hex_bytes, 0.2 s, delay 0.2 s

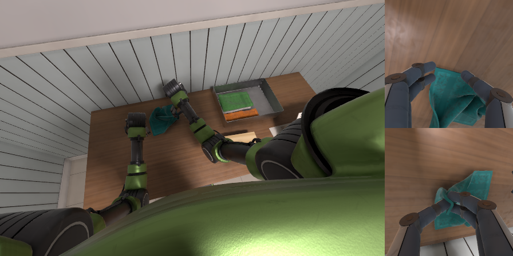R -95 753 452, -27 95 -14, -85 -31 -44, 0, tips 0 -5 141, 12 7 144, -12 7 144. L -293 782 360, 0 100 0, -55 0 84, 42, tips 0 29 145, 12 -30 147, -12 -30 147. Base. Camera 860, 0 90 43, 100 0 0

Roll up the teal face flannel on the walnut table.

800800800800800800FFF8008008008008008008008008007607FC8BB7F28018A5AD08007F07FB800800800800800800800800800
